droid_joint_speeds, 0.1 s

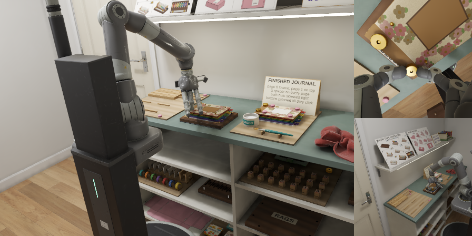R joints -59 21 -67 123 4 62 99, 470 -8 882, -4 -4 -100, -71 -70 6, 18, tips 0 -25 158, 30 126 155, 0 17 160, -30 123 159. Torso joints 633. Base. Camera -722 -909 1435, 71 60 -37, 61 -79 -11

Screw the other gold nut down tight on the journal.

[-0.16, 0.20, -0.26, -0.02, 0.24, 0.16, 0.80, 0.98, 0.000, 0.000, 0.000, 0.000, 0.000, 0.000, 0.000, 0.000, 0.000, 0.000, 0.000, 0.000, -0.001, 0.000, 0.000, 0.00]
